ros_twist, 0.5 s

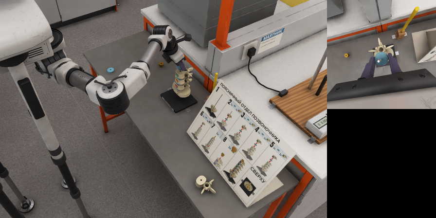R 741 -157 227, 43 0 -90, -1 -100 -1, 36. Base. Camera 80 -1032 1171, 36 55 -75, 84 -54 1

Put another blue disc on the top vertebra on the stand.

twist: {linear: {x: -0.001, y: -0.001, z: -0.037}, angular: {x: 0.00, y: -0.05, z: 0.00}}
gripper: {position: 0.048}
cmd_vel: {linear: {x: 0.000, y: 0.000}, angular: {z: 0.000}}
